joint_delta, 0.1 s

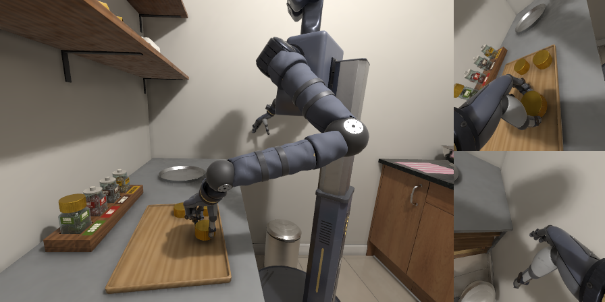R joints 102 85 -129 125 39 -44 63, 442 -359 221, 0 0 -100, 100 0 0, 96, tips 15 -12 123, 21 106 124, 4 106 125, -13 107 122, -28 104 102. L joints -50 12 50 103 81 -60 -74, 134 487 44, 1 0 -100, -97 25 -1, 52, tips 15 -10 125, 24 -77 125, 6 -76 125, -10 -40 61, -21 -40 56. Torso joints 882. Base. Camera -249 866 395, 61 -76 -22, -78 -63 2

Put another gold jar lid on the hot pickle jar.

R500499500499500500500500 L503502519557447514647485t501477497i499512498m500512497r500500498l501499498 B500500500
